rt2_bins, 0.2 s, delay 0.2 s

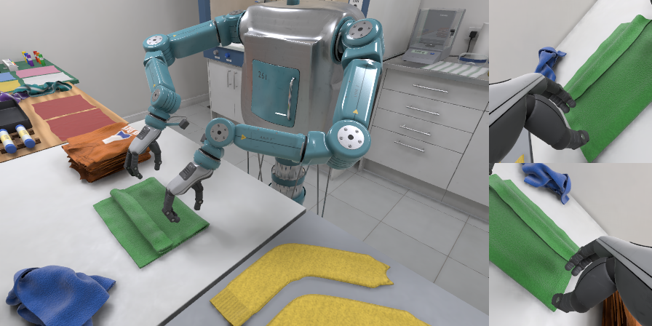R 552 -128 880, 2 0 -100, 100 3 2, 45, tips 15 17 124, 21 76 125, 4 77 125. L 569 107 880, 2 0 -100, -99 14 -2, 45, tips 15 -17 124, 21 -76 125, 4 -77 125. Base. Camera 829 596 1364, -58 -61 -54, -72 69 0

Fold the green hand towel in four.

0 128 128 128 128 128 128 136 128 128 128 128 128 128 128 128 128 128 129 128 128 129 128 137 128 128 128 128 128 128 128 128 128 128 128 128
